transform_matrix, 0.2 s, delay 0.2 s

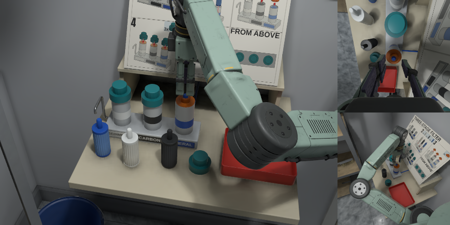R 657 21 195, -1 0 -100, 26 -97 0, 41. Base. Camera 398 799 791, 28 -71 -65, -93 -38 1
matrix: 0.967 0.256 -0.007 0.657 0.256 -0.967 0.001 0.021 -0.007 -0.003 -1.000 0.195; gripper: 0.041
base: 0.000 0.000 0.000

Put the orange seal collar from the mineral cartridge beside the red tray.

matrix: 0.966 0.260 -0.005 0.656 0.260 -0.966 0.001 0.020 -0.005 -0.002 -1.000 0.190
